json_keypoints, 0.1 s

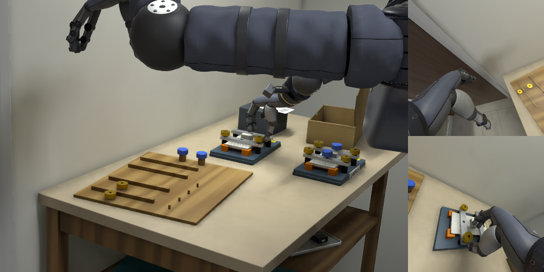R 435 -576 70, 17 -12 -98, 79 -57 21, 40, tips 13 18 124, 24 73 125, 6 73 126, -10 40 66, -22 39 59. L 611 -4 358, 0 0 -100, -100 0 0, 96, tips 15 12 123, 21 -106 124, 4 -106 125, -13 -107 122, -28 -104 102. Base. Camera 72 1142 578, 28 -92 -29, -95 -30 6
{"right": {"points": [415.6, -561.3, 187.7, 411.8, -559.1, 64.1, 459.2, -593.5, 76.5], "thumb": [12.9, 18.3, 124.1], "index": [23.7, 73.4, 125.2], "middle": [6.5, 73.1, 125.6], "ring": [-9.7, 39.9, 65.8], "little": [-21.6, 39.5, 59.1]}, "left": {"points": [610.6, -3.7, 477.7, 552.6, -3.7, 357.7, 668.6, -3.7, 357.7], "thumb": [15.1, 12.0, 123.1], "index": [21.1, -105.7, 124.2], "middle": [4.0, -106.2, 125.3], "ring": [-12.5, -106.9, 121.5], "little": [-28.1, -104.4, 102.2]}, "base": [0.0, 0.0, 0.000]}

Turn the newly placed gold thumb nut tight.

{"right": {"points": [426.4, -549.7, 187.4, 423.6, -548.0, 64.1, 469.2, -581.0, 76.0], "thumb": [16.3, 20.7, 124.1], "index": [23.7, 73.1, 125.2], "middle": [6.4, 72.9, 125.5], "ring": [-9.7, 39.9, 65.9], "little": [-21.5, 39.5, 59.1]}, "left": {"points": [611.0, -3.4, 477.4, 552.9, -3.4, 357.5, 668.9, -3.4, 357.4]}}
